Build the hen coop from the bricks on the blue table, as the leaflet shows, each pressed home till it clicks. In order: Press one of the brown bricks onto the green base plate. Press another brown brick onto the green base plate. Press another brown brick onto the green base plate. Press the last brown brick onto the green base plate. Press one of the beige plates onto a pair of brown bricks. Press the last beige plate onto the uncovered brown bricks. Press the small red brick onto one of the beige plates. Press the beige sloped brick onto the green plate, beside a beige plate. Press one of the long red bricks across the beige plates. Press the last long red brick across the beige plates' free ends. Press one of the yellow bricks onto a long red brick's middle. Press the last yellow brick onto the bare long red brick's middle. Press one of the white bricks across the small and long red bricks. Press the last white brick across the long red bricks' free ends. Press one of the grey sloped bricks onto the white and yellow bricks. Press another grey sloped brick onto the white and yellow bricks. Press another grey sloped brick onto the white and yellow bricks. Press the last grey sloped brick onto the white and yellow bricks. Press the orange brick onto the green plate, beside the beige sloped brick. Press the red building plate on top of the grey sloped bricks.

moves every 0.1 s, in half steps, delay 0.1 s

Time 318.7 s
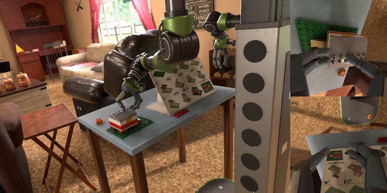C519 R596565529500600500424500435042t500470645i512530646m488529647e643506458 L469592475476596484432471432034t500526629i512476630m488475630e524520419

hold
L501506496
L503508497
L503510497
L504514496
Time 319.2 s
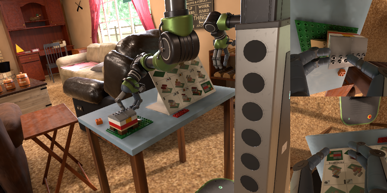C519 R596565530500600500424500435042t500470645i512530646m488529647e643506458 L469592475475596484432471432034t500526629i512476630m488475630e525520419

hold
hold
hold
L503504497
L501498499
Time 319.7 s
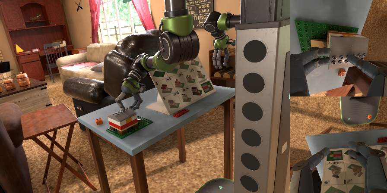C519 R596565530500600500424500435042t500470645i512530646m488529647e643506458 L469592475475596484432471432034t500527629i512477629m488476630e524520419

L501494499
L500492500
L500494500501500501500
L500494500
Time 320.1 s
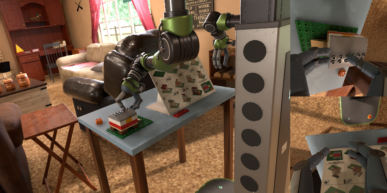C519 R595565530500600500424500435042t500470645i512530646m488529647e643506458 L469592475476596484432472432034t500526629i512476630m488475631e525520418

hold
hold
hold
L499496499508502497500
L497494497517504496500
